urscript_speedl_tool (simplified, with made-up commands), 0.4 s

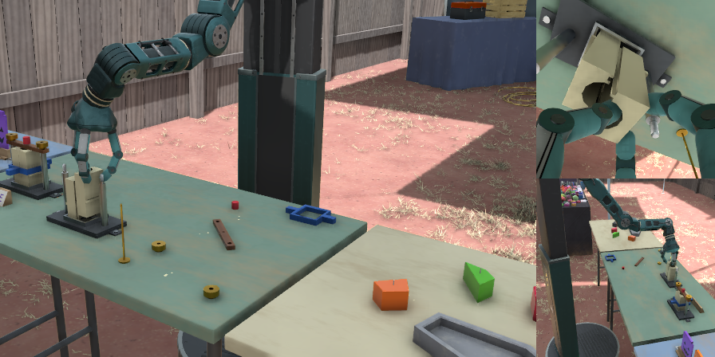R -361 435 1279, -5 98 -17, 82 -6 -57, 25, tips 0 -12 152, 22 12 153, -22 13 153. Base. Camera 555, 1 32 95, 100 -2 0

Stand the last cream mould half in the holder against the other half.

speedl(in_tool([-0.001, 0.000, 0.003, 0.00, 0.00, 0.00]), a=5)
rq_move(238)
set_thumb([0.000, 0.000, 0.000])
set_index([0.000, 0.000, 0.000])
set_middle([0.000, 0.000, 0.000])
set_base([0.000, 0.000, 0.000])
